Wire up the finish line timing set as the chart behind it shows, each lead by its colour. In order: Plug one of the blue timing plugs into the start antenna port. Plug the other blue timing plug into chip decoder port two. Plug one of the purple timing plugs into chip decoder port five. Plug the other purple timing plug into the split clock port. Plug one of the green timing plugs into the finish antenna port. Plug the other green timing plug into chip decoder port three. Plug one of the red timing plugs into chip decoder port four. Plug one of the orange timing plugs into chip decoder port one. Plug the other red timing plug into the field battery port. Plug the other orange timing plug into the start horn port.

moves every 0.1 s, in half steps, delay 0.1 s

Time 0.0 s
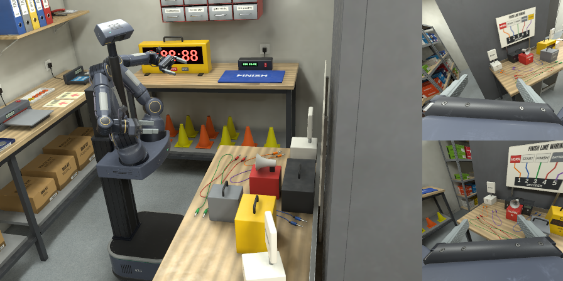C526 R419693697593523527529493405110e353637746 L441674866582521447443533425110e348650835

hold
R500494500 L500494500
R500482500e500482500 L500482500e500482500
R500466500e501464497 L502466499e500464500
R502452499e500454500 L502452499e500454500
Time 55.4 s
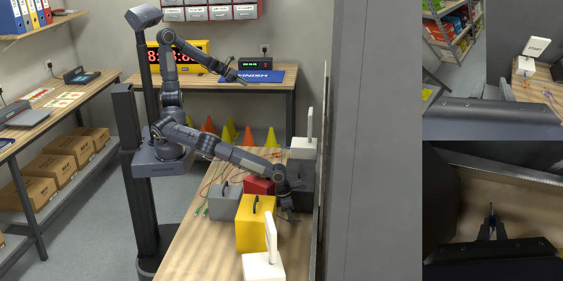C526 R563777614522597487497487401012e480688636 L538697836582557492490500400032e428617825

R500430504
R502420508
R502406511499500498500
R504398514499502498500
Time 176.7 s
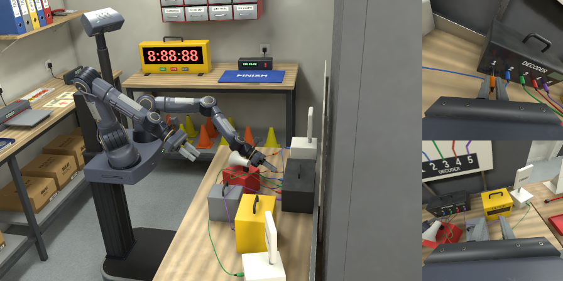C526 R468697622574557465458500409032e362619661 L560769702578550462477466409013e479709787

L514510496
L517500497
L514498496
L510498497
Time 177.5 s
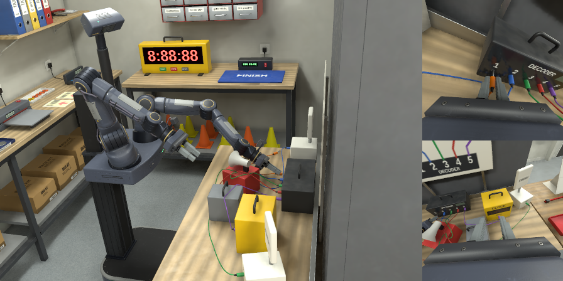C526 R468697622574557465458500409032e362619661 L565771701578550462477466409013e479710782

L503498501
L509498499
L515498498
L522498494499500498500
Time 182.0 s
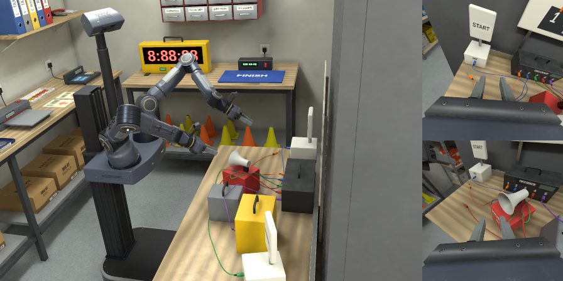C526 R488734701575558532540500408032e408653630 L534722760580556480485486402032e451652831

R537536580501462502500 L457444585509496499500
R541540583500464500500 L459444584509496499500
R544544588500464500500 L459442584509496499500
R548546588500466500500 L459442584509496499500
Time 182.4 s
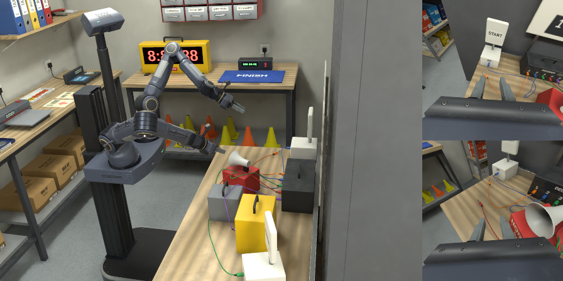C526 R497743719563559551563500422032e423662636 L526710778581557486488493401032e430636833

R550548587500470500500 L459444581509496499500
R552550581500474500500 L462452570507496500500
R550550575500478500500 L469460557504498500500
R544552565500484500500 L476468546504498500500
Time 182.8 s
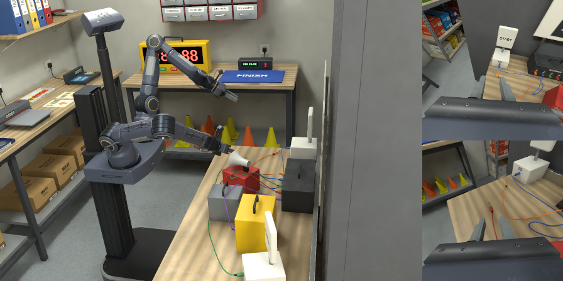C526 R508754736551559563578500437032e439672650 L518700793582557491491498400032e410623822

R536548551500490500500 L482478533
R525540532 L488486516
R514528517
R504514507499500498500
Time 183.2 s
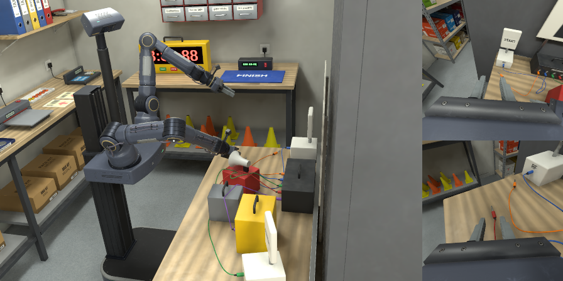C526 R514763744547559565581500441032e445681658 L516697798582557492491499400032e405620818

R501502502
hold
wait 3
R498498497 L496500498
hold
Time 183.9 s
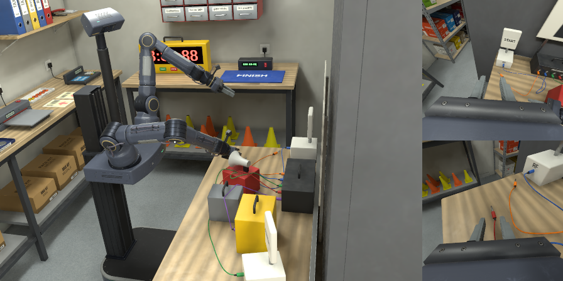C526 R514763745548559565581500441032e445682658 L516698798582557492491499400032e405620818

hold
hold
R507504512500498500500
R520512527
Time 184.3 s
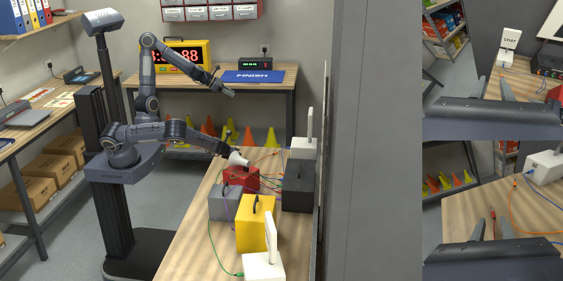C526 R514763745548559565581500441032e446682659 L516698797582557492491499400032e405620818

R530528543501496502500
R535542549501494502500
R530556543
R520560527
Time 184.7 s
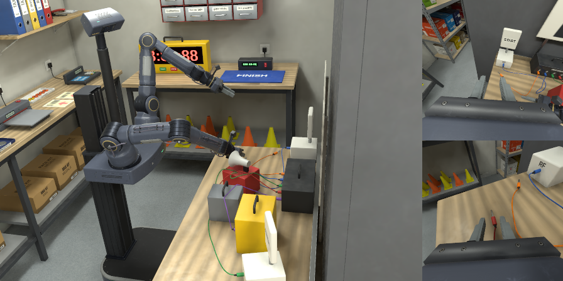C526 R521770754545560567583501444032e451690671 L516698797582557492491499400032e405620818

R510552513
R502536503501500497500
R499516498
hold
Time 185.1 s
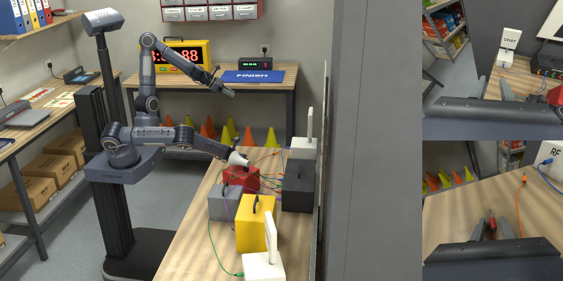C526 R523780756545559567583500444032e452699673 L516698797582557492491499400032e405620818

R497498499500500500500
R497498499500500500468
hold
hold
hold
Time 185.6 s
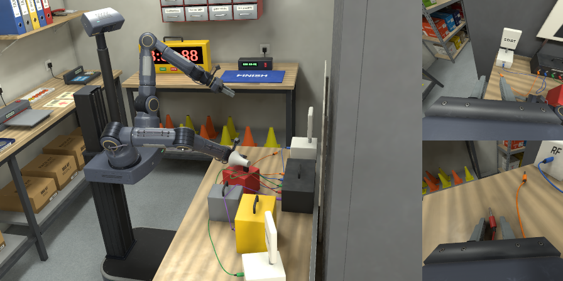C526 R523781756545559567583500444027e452699673 L516698797582557492491499400032e405620818

hold
hold
hold
hold
R497480499
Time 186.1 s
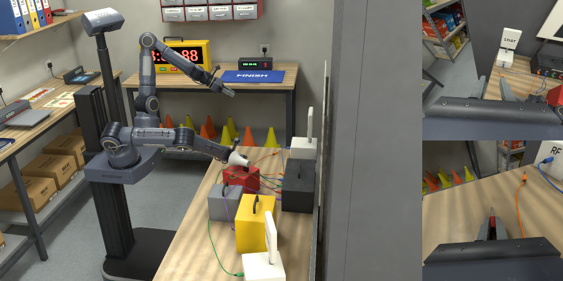C526 R523781756545559567583500444013e452699673 L516698797582557492491499400032e405620818

R497462499
R495446496
R491438489500504500500
R483448475500508500500
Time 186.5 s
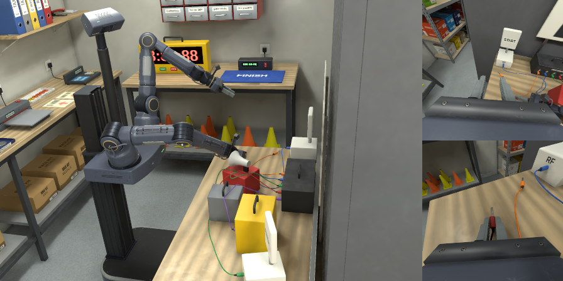C526 R523771756546559566582500443013e451690672 L516698797582557492491499400032e405620818

R471464459500514500500
R459482441500520500500
R448488426500524500500
R443492417500526500500e460504407
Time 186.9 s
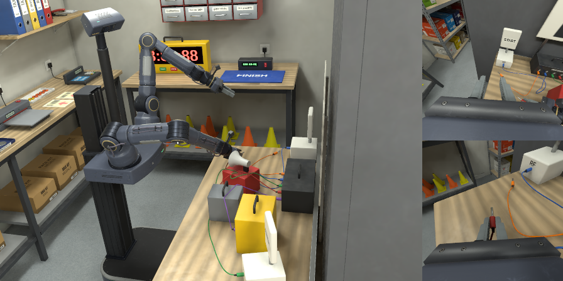C526 R515766744554559559574500433013e446685658 L516698797582557492491499400032e405620818

R439492411500530500500e453508407
R436494410500530500500e449512412
R436494410500530500500e446512418
R434494406500532500500e442512423
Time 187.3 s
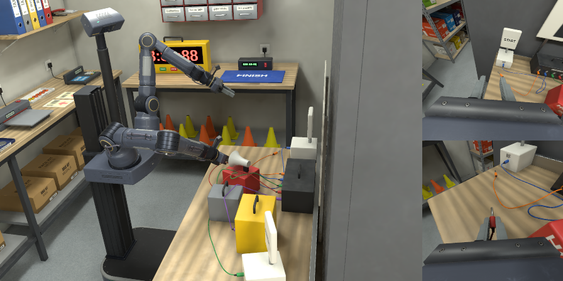C526 R502765725566560546558500418013e435687639 L516698797582557492491499400032e405620818

R434492406500532500500e438510429
R437494407500530500500e435512436
R438496404500532500500e433510440
R439498406500532500500e433506444
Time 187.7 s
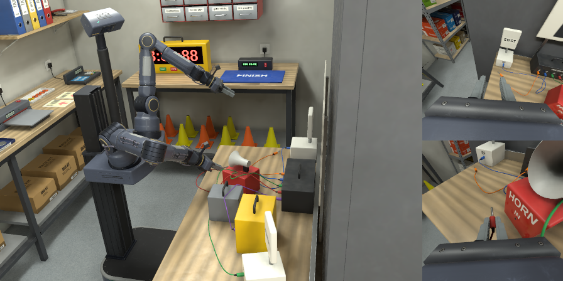C526 R489763706574560530538500407013e421689625 L516698797582557492491499400032e405620818

R439498406500530500500e430504451
R442500411500528500500
R444502415500528500500
R443500413500530500500
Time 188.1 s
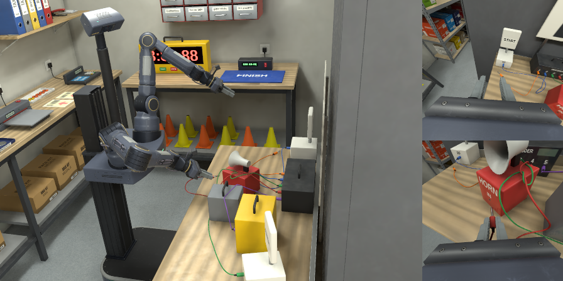C526 R476763687579559514517500402013e406690615 L516698797582557492491499400032e405620818

R440498408500530500500
R437498403500532500500
R437498403500532500500
R440500412500528500500
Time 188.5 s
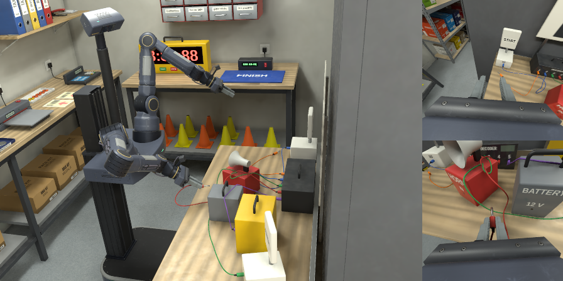C526 R464763667580559496495501400013e387689608 L516698797582557492491499400032e405620818

R446500418498526501500
R464506430498522501500
R483512443500518500500
R506522455500512500500 L498500501
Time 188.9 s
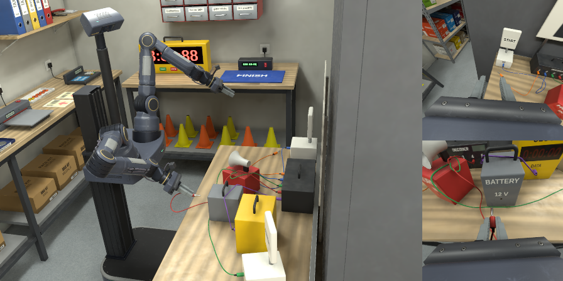C526 R456764651578560483479500402013e373687607 L516698797582557492491499400032e405620818

R524526470500508500500
R533526481
R530522487
R518514494 L497498502
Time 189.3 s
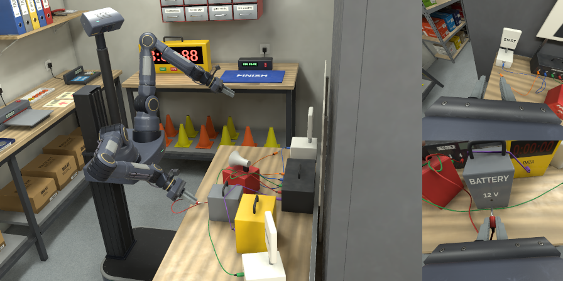C526 R462770646578560480475500403013e376692606 L516698797582557492491499400032e405620818

hold
hold
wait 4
R499498503
hold
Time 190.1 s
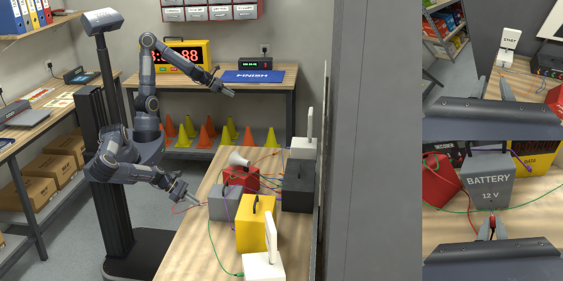C526 R462771646578560480475500403013e377692606 L516698797582557492491499400032e405620818

hold
hold
R509500499499502498500
R520500498
R523500496500502500500
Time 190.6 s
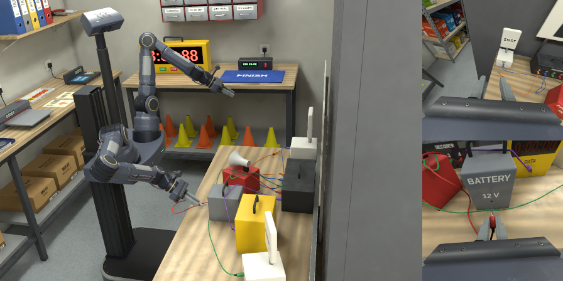C526 R464771646578559479474500403013e379693606 L516698797582557492491499400032e405620818

R520498495
R516498495500502500500
R514498496
R511498498
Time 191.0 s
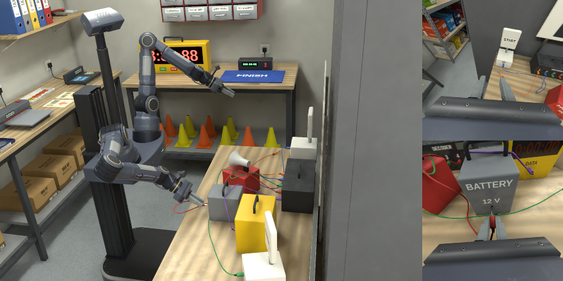C526 R468771645577560479473500404013e382693607 L516698797582557492491499400032e405620818

R508498498
R504498500
hold
hold
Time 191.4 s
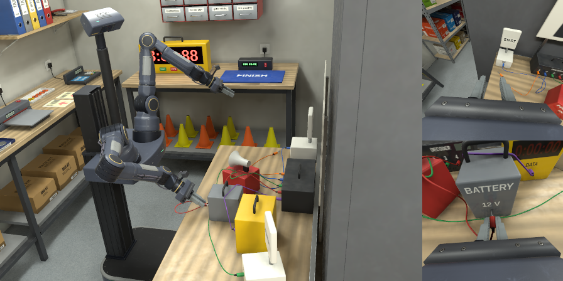C526 R470771645577560478473500404013e383693607 L516698797582557492491499400032e405620818

R503498501
R509498499
R514498496e516490504
R520498495e516494504
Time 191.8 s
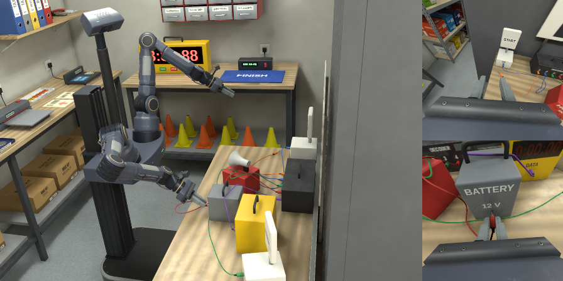C526 R471771644577560478473500404013e384692607 L516698797582557492491499400032e405620818

R524500493e516498504
R522500494e516502504
R524500493e516502504
R526500492e514504504
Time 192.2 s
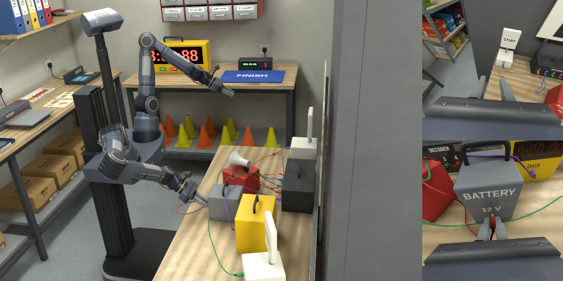C526 R474771643577560479473500404013e387691608 L515698797582557492491499400032e405620818

R518500494e511504503
R512500497e504504500
hold
hold
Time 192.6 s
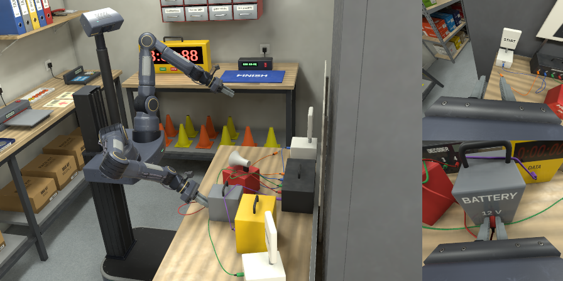C526 R475771643577560479473500404013e387691608 L515698797582557492491499400032e405620818

hold
R502498499
R495498503
R493498504
R495498503
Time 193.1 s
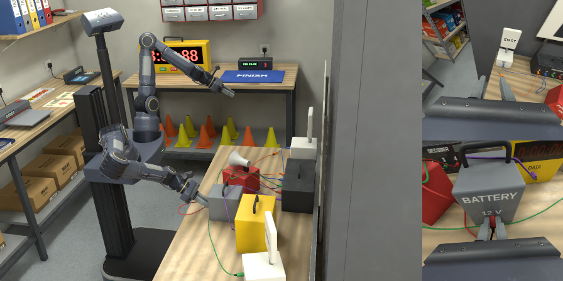C526 R475771643577560478473500404013e387692608 L516698797582557492491499400032e405620818

R503498501
R511500498
R517502497
R524502493
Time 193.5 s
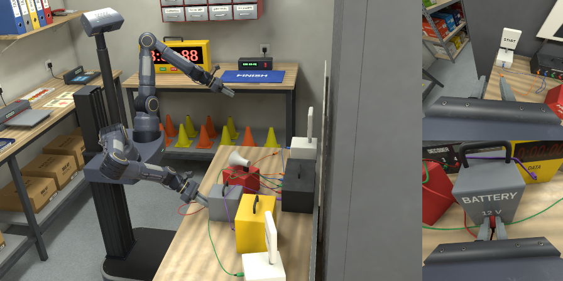C526 R475771643577560479473500404013e387691608 L515698797582557492491499400032e405620818

R524502493
hold
hold
R508500498
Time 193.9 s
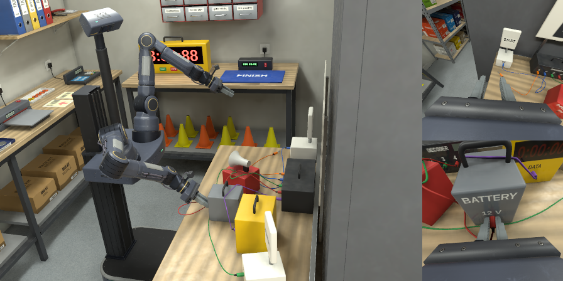C526 R476771643576561479473500404013e388691608 L515697797582557492491499400032e405620818

R494498501
R492496502
R495496503
R503498501
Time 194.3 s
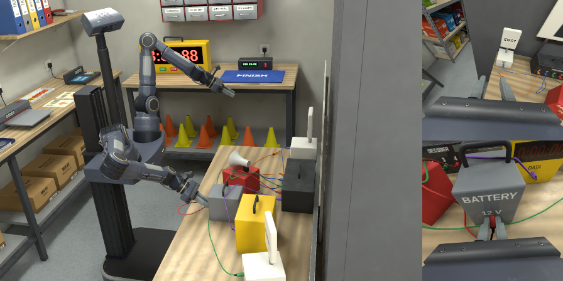C526 R475771643577560479473500404013e387691608 L516698797582557492491499400032e405620818

R511500498
R519502496
R525504495
R524504493
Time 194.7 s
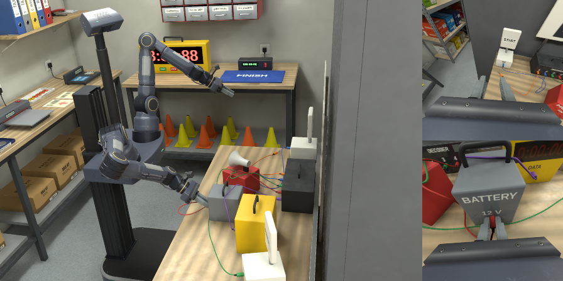C526 R476771643577560479473500404013e387691608 L515697797582557492491499400032e405620818

R524504493
hold
hold
R510500497
R497496502
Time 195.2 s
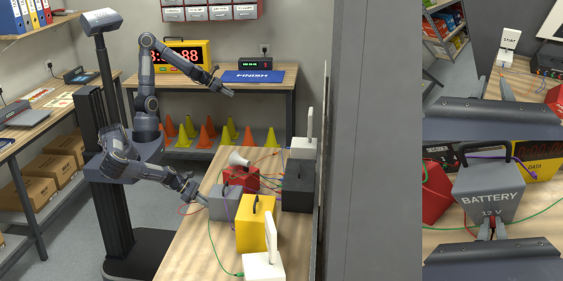C526 R476771643577561479473500404013e387691608 L515698797582557492491499400032e405620818

R495496503
hold
hold
R498496504499500498510
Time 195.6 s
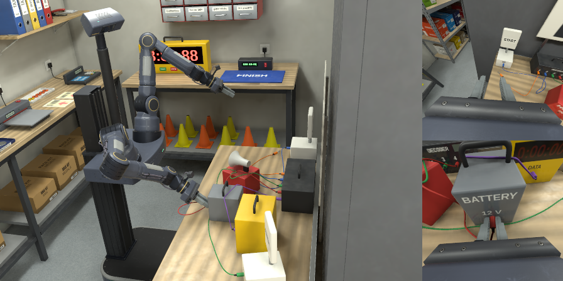C526 R476771643577560478473500404013e387691608 L516698797582557492491499400032e405620818

R497496502499500498508
hold
hold
hold
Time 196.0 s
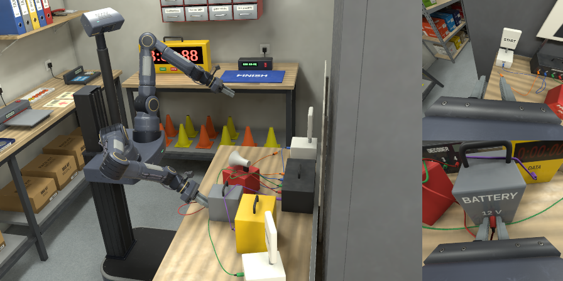C526 R475771643577560478473500404021e387692608 L516698797582557492491499400032e405620818

hold
R498498501
R497488502
R492476502
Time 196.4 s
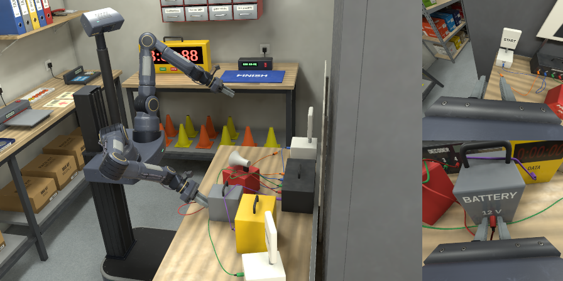C526 R475770643577560478473500404021e386691608 L516698797582557492491499400032e405620818

R489466504
R488458507500500500540
R490448515500502500540
R494440522500504500540
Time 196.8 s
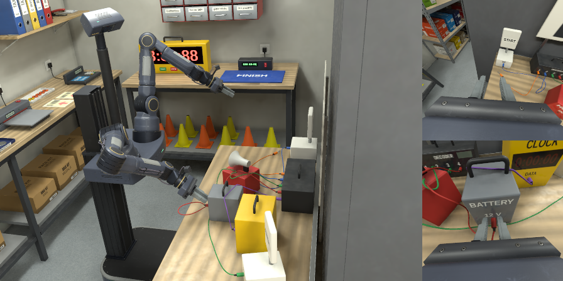C526 R473761645577559478472500404021e385683609 L516698797582557492491499400032e405620818

R500446537500506500540
R510452550500508500540
R517462562499510498527
R520472567499512498500
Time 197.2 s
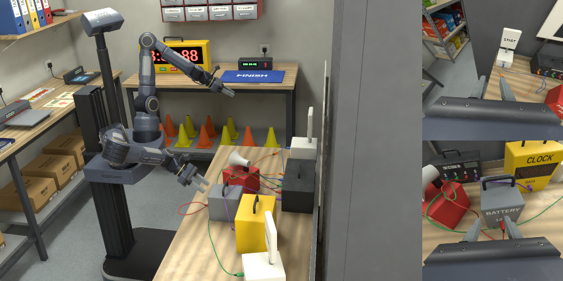C526 R475752654576559474467500406065e395677613 L516698797582557492491499400032e405620818

R523480572500512500500
R527484579500514500500
R531488589499516498500
R532490599499518498500
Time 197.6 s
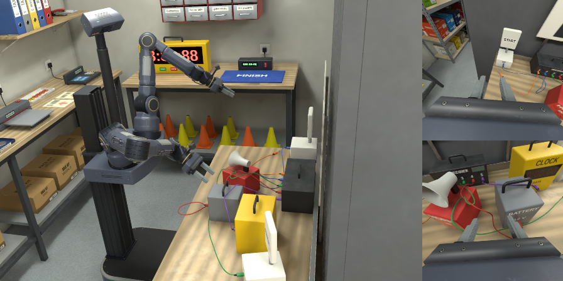C526 R481748671573559466458500409064e417682623 L516698797582557492491499400032e405620818

R529494599499520498500
R531496598499520498500
R533500601499520498500
R530504596499520498500e576506620
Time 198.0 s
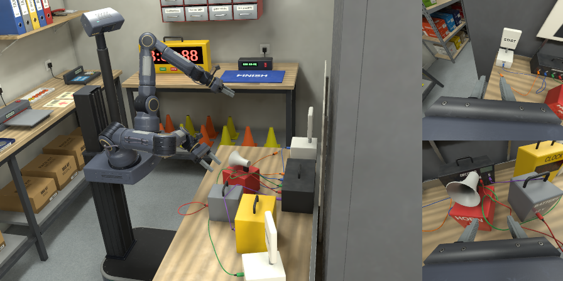C526 R488748691568558455445500416064e439689644 L516698797582557492491499400032e405620818

R524510585499520498500e561482622
R519516565499518498500e543478609
R511534540500514500500e526490577
R505546520502510499500e516512548
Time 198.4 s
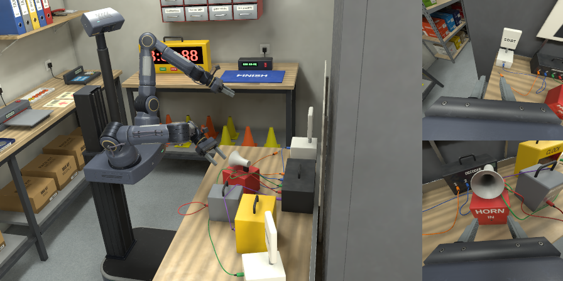C526 R493752706562557446435500424064e449686667 L516698798582557492491499400032e405620818

R500546507502506499500
R498536501
R499520498
hold
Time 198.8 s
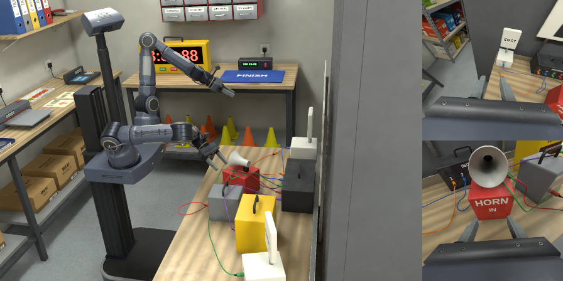C526 R493760707561557445433500426064e451691670 L516698797582557492491499400032e405620818

R497500499500500500500
R497498499
R499500498
R501510495
R505524493
R509540488
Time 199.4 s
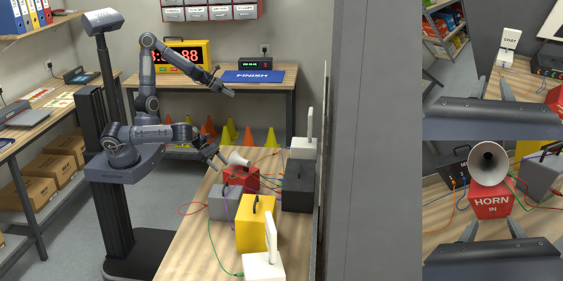C526 R493762707561557445432500426064e451692670 L516698797582557492491499400032e405620818

R512550484
R514556480
R517552481
R515538482
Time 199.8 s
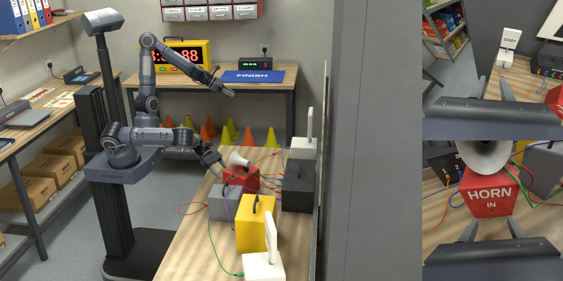C526 R497773703560557444432500426064e451699670 L516698797582557492491499400032e405620818

R513524483
R513510483
R515502482500498500500
R516498477500490500500
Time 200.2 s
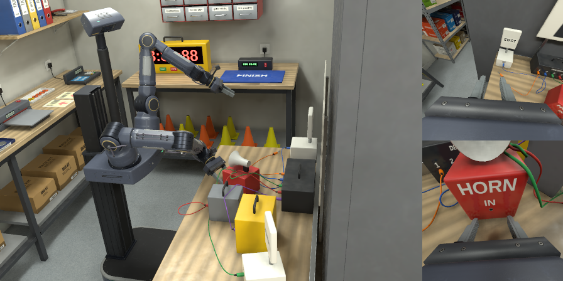C526 R500777700561557444432500426064e450700668 L516698797582557492491499400032e405620818

R519498468500480500500
R523496459500474500500
R529496451499472498500
R530496452499472498500
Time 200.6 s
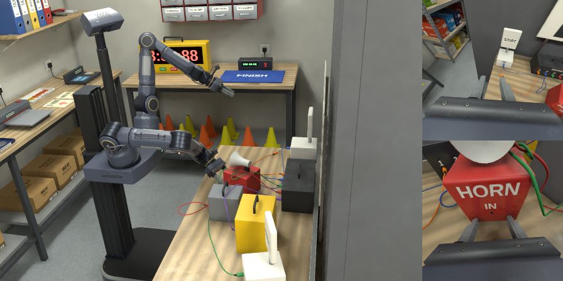C526 R502777696567558454443500418064e448696660 L515698798582557492491499400032e405620818

R531498457498470497500
R534498459497468495500
R534496462498468497500
R536494463498468497500
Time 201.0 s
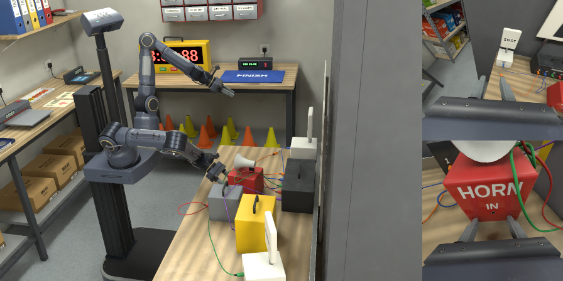C526 R504778690573559467459500409064e443692651 L516698797582557492491499400032e405620818

R539494464497470495500
R540494472499478494500
R540496481
R534494487
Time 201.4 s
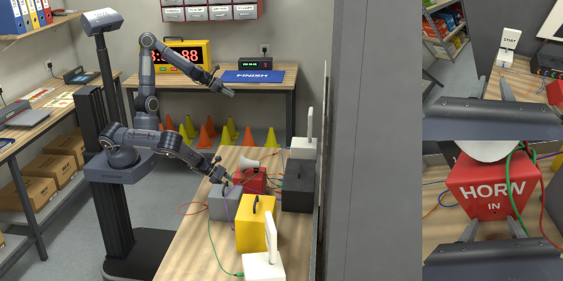C526 R509778685578559478473500404064e440690645 L515698797582557492491499400032e405620818

hold
R510496497499498498500
hold
hold
